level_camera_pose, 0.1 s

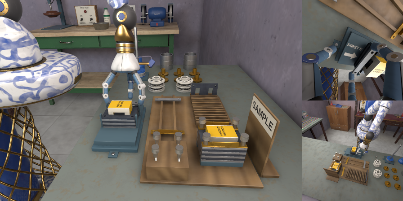R -93 299 585, -4 97 -25, -14 -25 -96, 99, tips 0 -53 147, 53 27 147, -54 27 147. Base. Camera 355, -2 47 88, 100 3 0
R477575396496597475486475404099t500500500i500500500m500500500 B500500500

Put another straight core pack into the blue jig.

R477575396496597475486475404085i488498500m512498500
